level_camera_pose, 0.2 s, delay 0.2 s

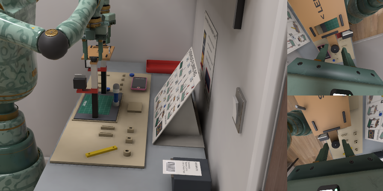R -173 464 1448, 3 100 0, 100 -3 -8, 44. L -160 466 1705, 3 100 0, -81 2 58, 44. Base. Camera 741, 2 39 92, 100 -4 0
R457616612503600500600497492044 L460617676503600500419502558044 B500500500

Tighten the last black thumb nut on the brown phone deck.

R457616612503600500590498543000 L460617676503600500401503510000
